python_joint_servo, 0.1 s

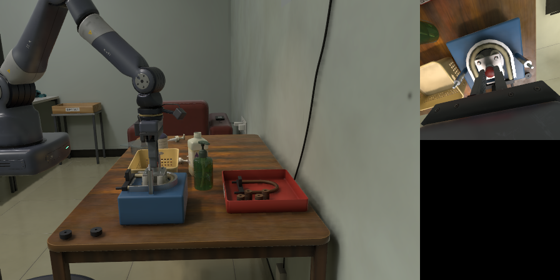R joints 19 47 84 0 48 -18, 513 -158 149, 0 0 -100, -1 -100 0, 20. Torso joints 538. Base. Camera 650 -1049 414, 2 97 -23, 100 -3 -2
arm.servo_j([0.334, 0.826, 1.467, -0.004, 0.846, -0.320])
arm.gripper.move(0.020)
torso.move(0.538)
base.move(0.000, 0.000, 0.000)

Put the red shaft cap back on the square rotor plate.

arm.servo_j([0.333, 0.843, 1.469, -0.002, 0.832, -0.320])
arm.gripper.move(0.000)
torso.move(0.536)
